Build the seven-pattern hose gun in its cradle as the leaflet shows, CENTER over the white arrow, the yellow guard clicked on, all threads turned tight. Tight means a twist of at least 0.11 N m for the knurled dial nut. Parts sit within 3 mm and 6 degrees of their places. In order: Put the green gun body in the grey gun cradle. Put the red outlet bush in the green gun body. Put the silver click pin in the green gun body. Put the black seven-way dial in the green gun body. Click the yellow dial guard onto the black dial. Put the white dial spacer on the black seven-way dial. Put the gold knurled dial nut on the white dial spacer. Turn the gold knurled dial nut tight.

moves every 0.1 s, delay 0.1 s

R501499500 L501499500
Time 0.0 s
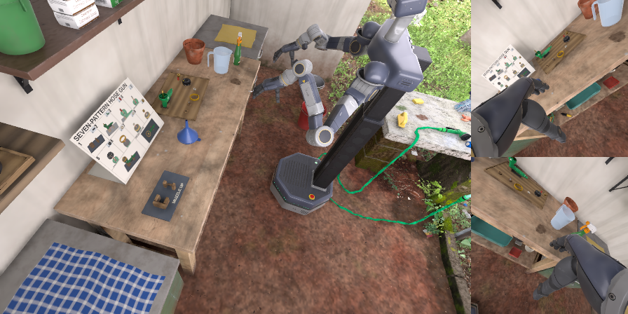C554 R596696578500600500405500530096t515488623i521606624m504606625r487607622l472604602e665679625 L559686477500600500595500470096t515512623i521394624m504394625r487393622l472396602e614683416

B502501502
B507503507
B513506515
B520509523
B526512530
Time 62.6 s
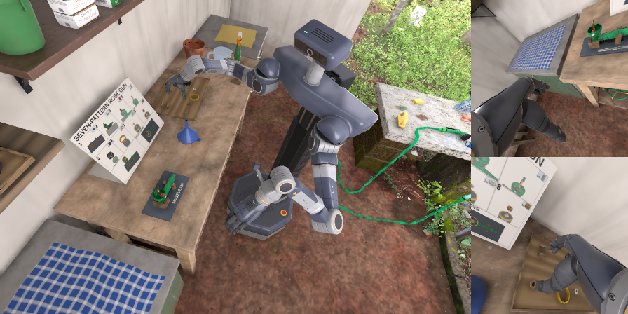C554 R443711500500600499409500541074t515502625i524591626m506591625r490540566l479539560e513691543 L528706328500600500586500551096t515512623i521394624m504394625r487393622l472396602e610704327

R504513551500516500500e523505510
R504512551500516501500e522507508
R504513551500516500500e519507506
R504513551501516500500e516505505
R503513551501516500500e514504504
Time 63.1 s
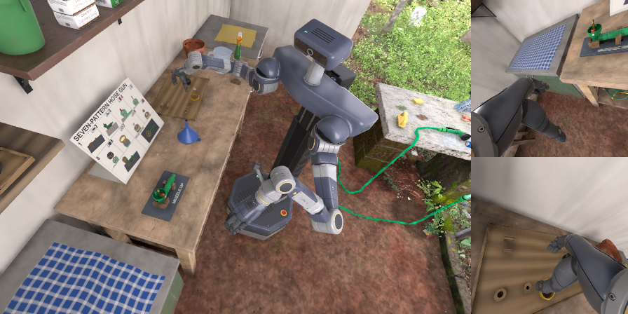C554 R443719528500600499425501567074t515502625i524591626m506591625r490540566l479539560e526695549 L528706328500600500586500551096t515512623i521394624m504394625r487393622l472396602e610704327

R503513551500516500500e512503503
R504512551500516501500e509502502
R505513551501515500500e506502501
R504513551501515500500e503500501
R503513549500516501500e499499500
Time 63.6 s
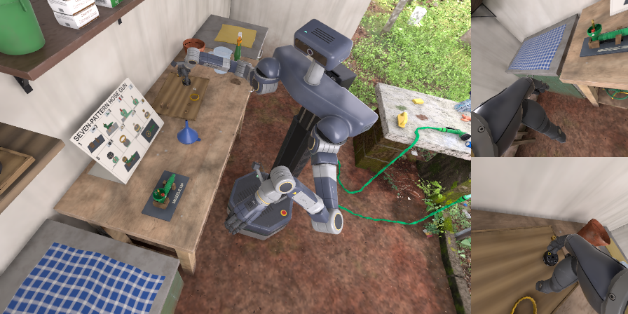C554 R444726557501600500449501586074t515502625i524591626m506591625r490540566l479539560e532696551 L528706328500600500586500551096t515512623i521394624m504394625r487393622l472396602e610703327

R504512545500515501500
R503514529501509500500
R501515512501503500500
R501509502
hold
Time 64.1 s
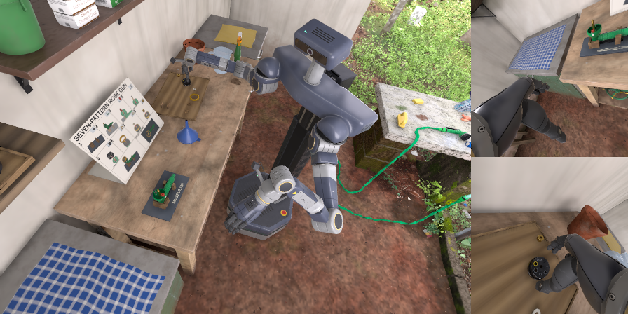C554 R444735574500600500465501594074t515502625i524591625m506591625r490540566l479539560e531698550 L528706328500600500586500551096t515512623i521394624m504394625r487393622l472396602e610703327

hold
hold
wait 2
R501499499
R501499497
hold
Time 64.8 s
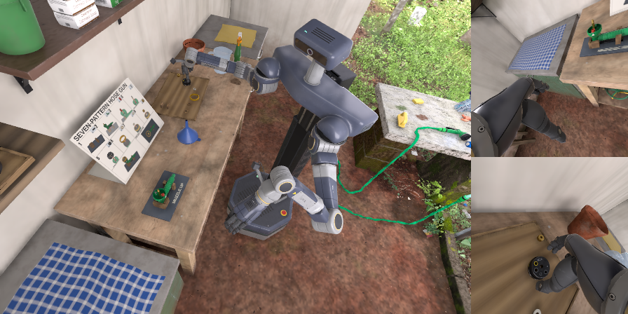C554 R444734573500600500465500594074t515502625i524591625m506591625r490540566l479539560e531698550 L528706328500600500586500551096t515512623i521394624m504394625r487393622l472396602e610703327

hold
R501499500
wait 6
R501507500
R501515501
R501517500
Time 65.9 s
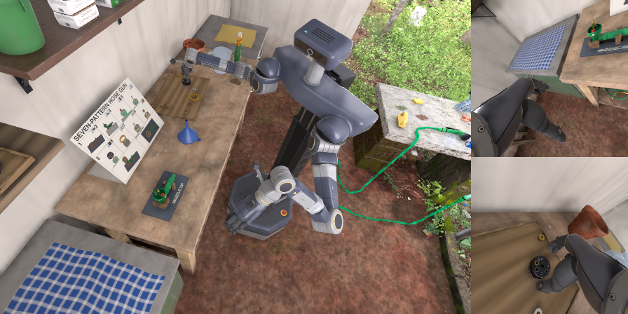C554 R444736573500600500465500593074t515502625i524591625m506591625r490540566l479539560e531699550 L528706328500600500586500551096t515512623i521394624m504394625r487393622l472396602e610703327

R501513500
R501507500
hold
hold
Rt500503500i500496500m500496500
Rm500495500
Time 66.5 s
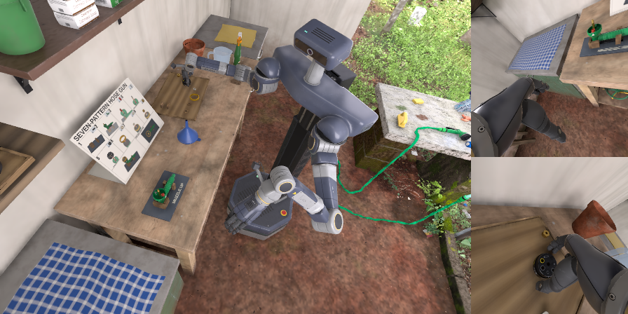C554 R444742573500600500465500593074t515502625i524591625m506591625r490540566l479539560e532702548 L528706328500600500586500551096t515512623i521394624m504394625r487393622l472396602e610703327

Rt500503500i500496500m500495500
Rt500503500i500495500m500495500
Rt500503500m500495500
Rt500503500i500495500m500495500
Rt500503500i500495500m500495500
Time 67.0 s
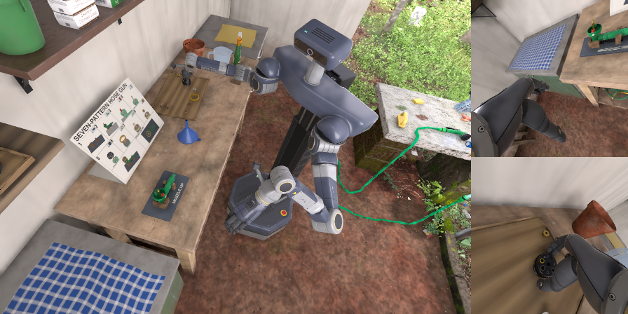C554 R444742573500600500465500593061t515507625i524583625m506583625r490540566l479539560e532702548 L528706328500600500586500551096t515512623i521394624m504394625r487393622l472396602e610703327

Rt500504500i500495500m500495500
Rt500504500i500495500m500495500
Rt500504500i500495500m500495500
Rt500504500i500495500m500495500
Rt500499500i500495500m500499500
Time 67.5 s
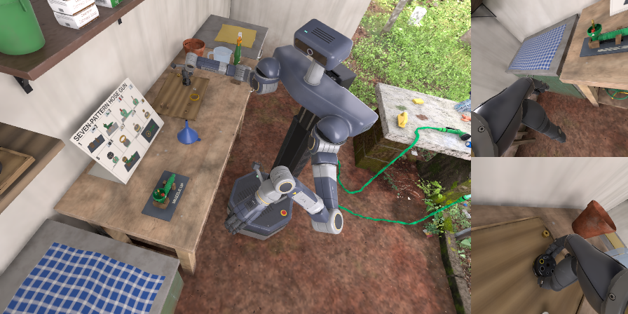C554 R444742573500600500465500593048t515512625i524575626m506575625r490540566l479539560e532702548 L528706328500600500586500551096t515512623i521394624m504394625r487393622l472396602e610703327

Rt500501500i500499500m500499500l500500499
Rt500508499i500498499m500497499r500500499
Rt501515498i500496499m500494498r500500497l501500497
Rt501516498i499494499m500493498
Ri499493499r500500497l501501497
Rt500515498i499491499m500491498r500500497
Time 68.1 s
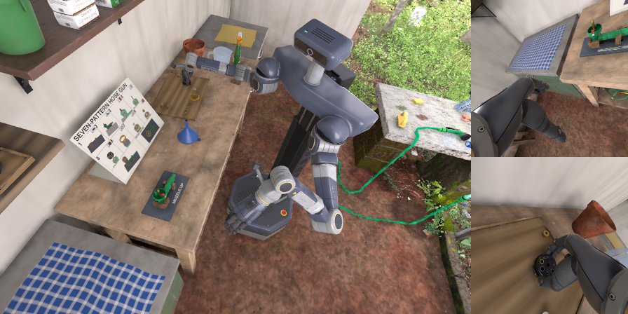C554 R444742573500600500465500593045t516514624i524574625m506574625r490540564l479539557e532702548 L528706328500600500586500551096t515512623i521394624m504394625r487393622l472396602e610703327

Rr500500497l500500498
Ri499492499r500500497l500500498
hold
R502498500t501516498r500501497l500501498
R502488500e499492504
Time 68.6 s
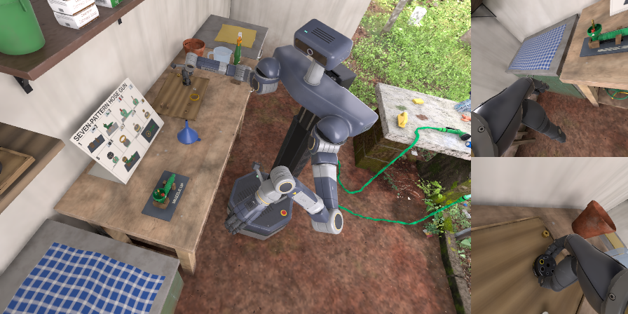C554 R444742573500600500465500593045t515513624i524573626m506574625r490540560l479540554e532701548 L528706328500600500586500551096t515512623i521394624m504394625r487393622l472396602e610703327

R501478497e498488505
R500475486500497500500r500501498l500501498e499491504
R499476473500492500500e500494503
R499480461500488500500e501498501
R499483453500485500500r499502499e500499500
